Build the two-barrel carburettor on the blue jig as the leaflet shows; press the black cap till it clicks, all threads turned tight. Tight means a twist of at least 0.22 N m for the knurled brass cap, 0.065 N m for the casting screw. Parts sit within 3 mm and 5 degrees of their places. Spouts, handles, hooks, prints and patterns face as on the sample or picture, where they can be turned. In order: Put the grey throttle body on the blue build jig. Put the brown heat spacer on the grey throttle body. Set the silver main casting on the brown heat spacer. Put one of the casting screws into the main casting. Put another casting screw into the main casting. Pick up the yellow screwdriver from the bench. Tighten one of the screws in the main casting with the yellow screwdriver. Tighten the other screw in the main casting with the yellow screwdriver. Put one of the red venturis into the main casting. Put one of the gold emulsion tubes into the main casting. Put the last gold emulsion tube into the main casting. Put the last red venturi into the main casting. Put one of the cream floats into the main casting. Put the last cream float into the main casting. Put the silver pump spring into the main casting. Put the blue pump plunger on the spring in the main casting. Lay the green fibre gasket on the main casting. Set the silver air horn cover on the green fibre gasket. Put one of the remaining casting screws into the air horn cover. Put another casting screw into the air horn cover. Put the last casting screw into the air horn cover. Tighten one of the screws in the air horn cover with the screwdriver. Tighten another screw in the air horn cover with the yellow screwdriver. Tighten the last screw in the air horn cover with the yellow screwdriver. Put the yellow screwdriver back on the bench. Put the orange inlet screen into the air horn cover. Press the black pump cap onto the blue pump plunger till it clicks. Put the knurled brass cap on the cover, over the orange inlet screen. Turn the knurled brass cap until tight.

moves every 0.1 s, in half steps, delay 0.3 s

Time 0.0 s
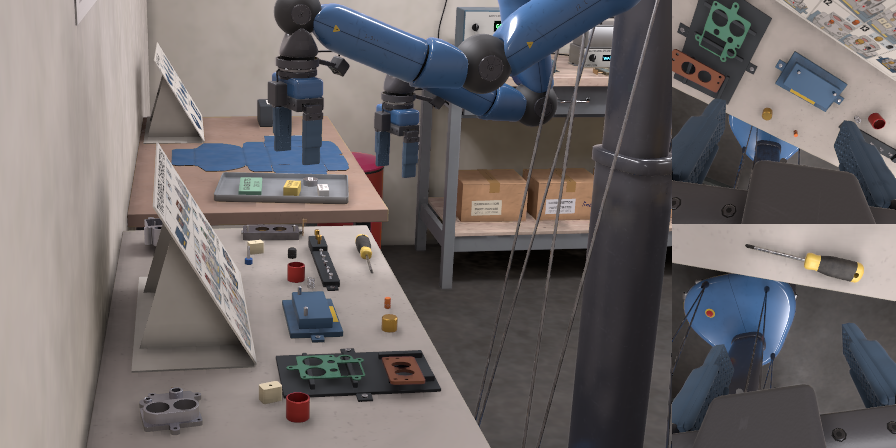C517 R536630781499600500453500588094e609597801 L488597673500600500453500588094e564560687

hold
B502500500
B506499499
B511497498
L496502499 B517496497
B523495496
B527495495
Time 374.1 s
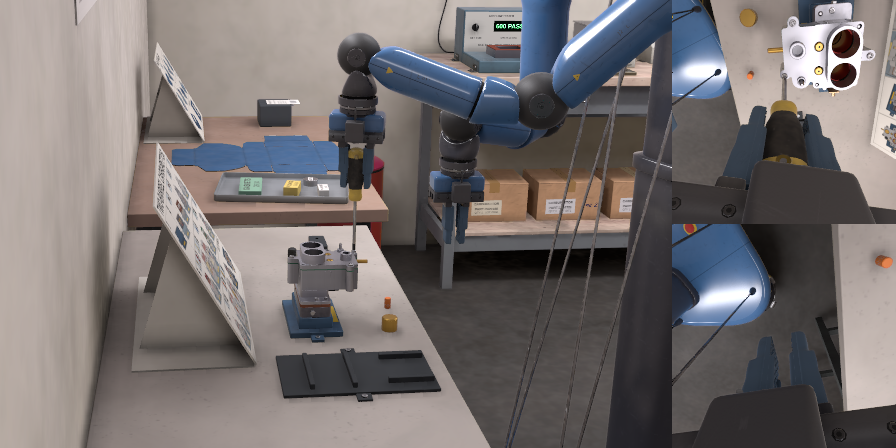C517 R561651728500600501401500488014e611601790 L514619707500600500406500534031e591576695

L498502500500610500500
L500502500500610502500
L500502500500610502500
L500502500500610500500
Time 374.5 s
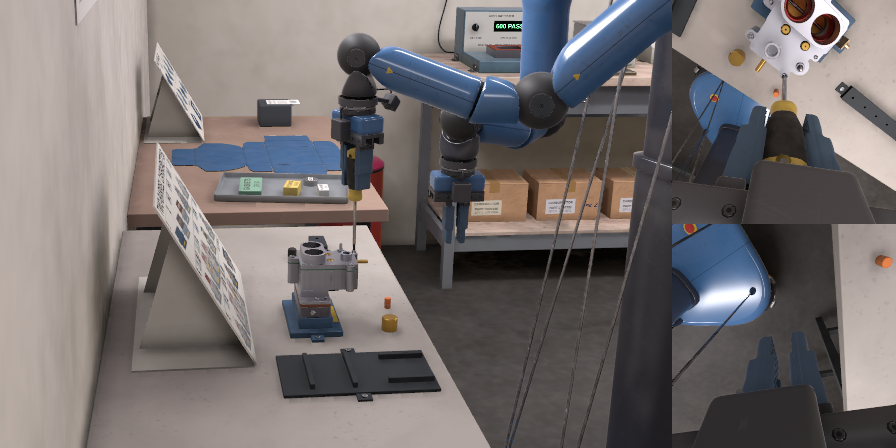C517 R562651728500600501401500488014e611601790 L514619707500600500453500588031e591576695

L498502500500610500500
L498502500500610500500
L500502500500610502500
L500502500500610502500
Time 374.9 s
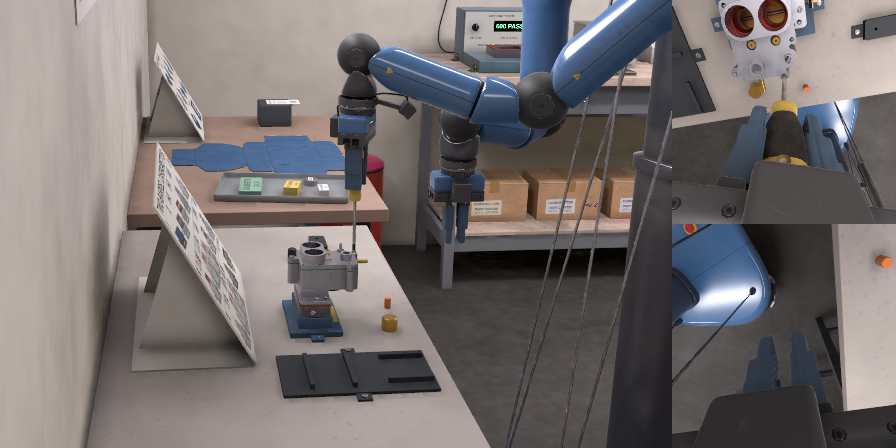C517 R562651728500600501401500488014e611601790 L514619707500600500544500590031e591576695

L500502500500610500500
L500502500500610500500
L500500500500610502500
L500500500500610502500
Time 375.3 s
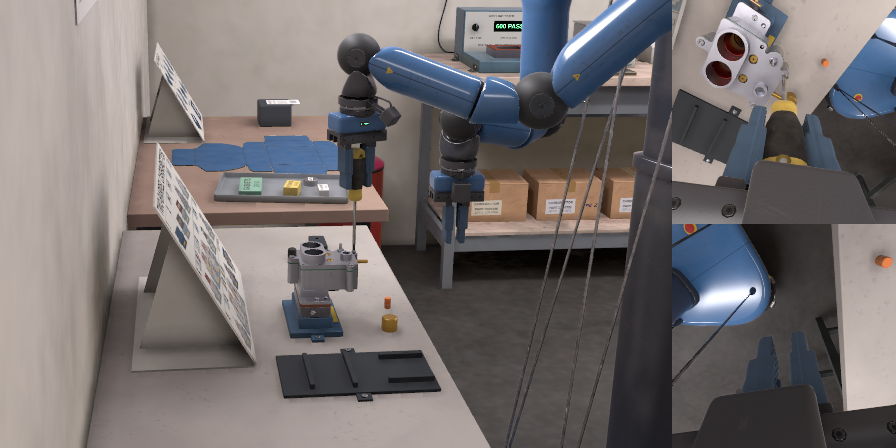C517 R562651728500600501401500488014e611601790 L514619707500600500593500538031e591576695

R500500500 L500502500500610500500
L500502500498610500500
L500502500500608500500
L500502500500596500500
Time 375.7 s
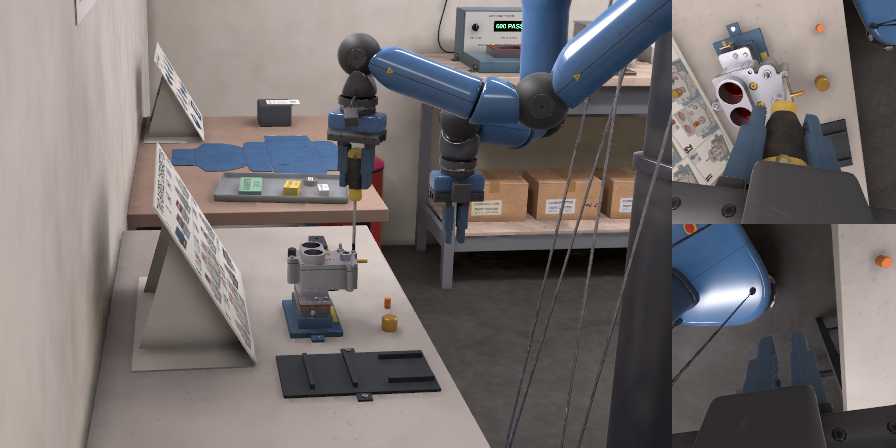C517 R561651728500600501401500488014e611601790 L514619707500600500585500447031e591576695

L500500500500578500500
L500500500500544500500
L500500500500514500500
hold
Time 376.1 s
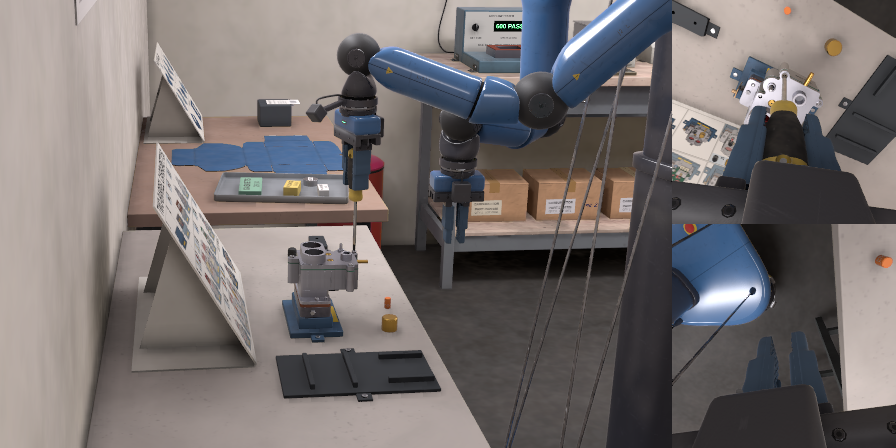C517 R561651728500600501401500488014e611601790 L514619707500600500526500403031e591576695

hold
L500494500500490500500
L500490500500474500500
L500492500500438500500
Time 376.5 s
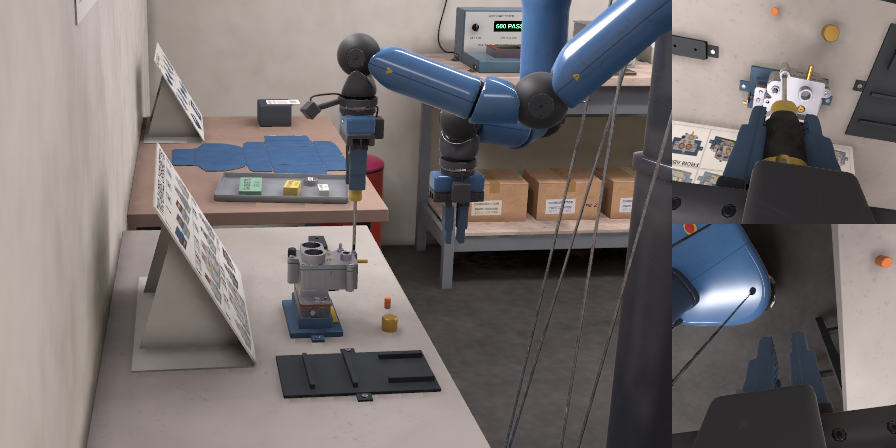C517 R561651728500600501401500488014e611601790 L514619707500600500513500401031e591576695

L500496500500404500500
L502498500500388500500
L502498500500384500500
L500500500500384500500
